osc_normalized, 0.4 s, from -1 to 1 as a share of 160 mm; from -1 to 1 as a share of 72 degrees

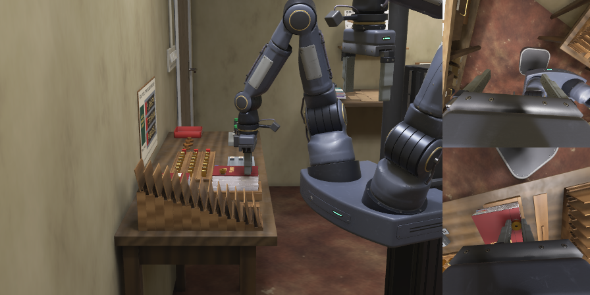R 279 -304 98, 0 1 -100, 51 86 1, 20. L 303 327 443, 0 0 -100, 0 -100 0, 110. Base. Camera 981 1258 619, -35 -90 -25, -93 37 -1

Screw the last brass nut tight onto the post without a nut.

[-0.002, -0.001, 0.000, -0.001, 0.001, -0.006, 0.34, -0.002, -0.002, 0.001, 0.000, 0.000, 0.000, -1.00, 0.000, 0.000, 0.000]
